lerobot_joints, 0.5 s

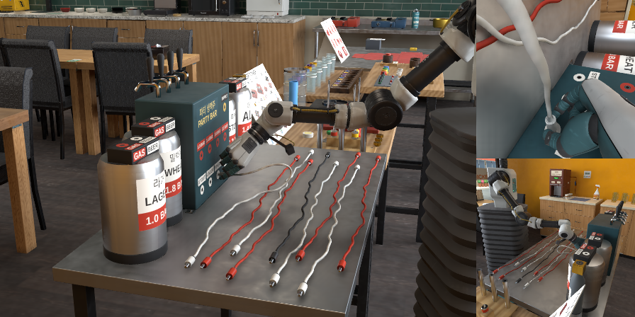R joints 36 14 58 39 -49 -104, 671 -344 51, 63 -38 -68, 37 91 -16, 7, tips 16 32 124, 16 64 125, 6 45 62, -10 43 56, -22 42 51. Torso joints 360. Base. Camera 780 1360 630, -8 -95 -30, -100 9 0
{"j1.pos": 36.2, "j2.pos": 14.5, "j3.pos": 57.9, "j4.pos": 38.5, "j5.pos": -49.5, "j6.pos": -104.4, "grip.pos": 8, "thumb_x.pos": 16.3, "thumb_y.pos": 32.2, "thumb_z.pos": 124.1, "index_x.pos": 16.3, "index_y.pos": 63.7, "index_z.pos": 125.4, "middle_x.pos": 6.5, "middle_y.pos": 45.4, "middle_z.pos": 62.1, "ring_x.pos": -10.2, "ring_y.pos": 43.4, "ring_z.pos": 55.7, "little_x.pos": -22.2, "little_y.pos": 42.3, "little_z.pos": 50.8, "t1.pos": 360.0, "forward.pos": 0.0, "left.pos": 0.0, "turn_left.pos": 0.0}

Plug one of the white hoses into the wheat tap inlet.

{"j1.pos": 30.3, "j2.pos": 14.6, "j3.pos": 66.9, "j4.pos": 37.4, "j5.pos": -51.8, "j6.pos": -101.3, "grip.pos": 8, "thumb_x.pos": 15.8, "thumb_y.pos": 30.9, "thumb_z.pos": 124.2, "index_x.pos": 15.4, "index_y.pos": 62.9, "index_z.pos": 125.4, "middle_x.pos": 6.5, "middle_y.pos": 43.7, "middle_z.pos": 68.7, "ring_x.pos": -10.2, "ring_y.pos": 41.3, "ring_z.pos": 61.3, "little_x.pos": -21.3, "little_y.pos": 40.3, "little_z.pos": 54.0, "t1.pos": 360.0, "forward.pos": -0.2, "left.pos": -0.1, "turn_left.pos": 0.0}
